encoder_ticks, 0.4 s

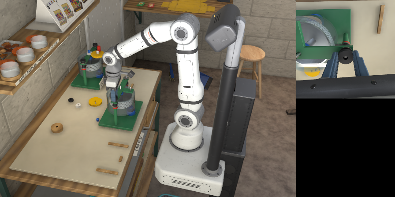R joints 8 2 125 0 53 166, 430 -49 204, 1 0 -100, -11 99 0, 27. Torso joints 530. Base. Camera -54 1167 1166, 20 -78 -60, -97 -26 1
2133,2072,3467,2048,2647,3938,27,530,0,0,2048

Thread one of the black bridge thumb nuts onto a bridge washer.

2133,2074,3468,2052,2645,3584,42,530,0,0,2048
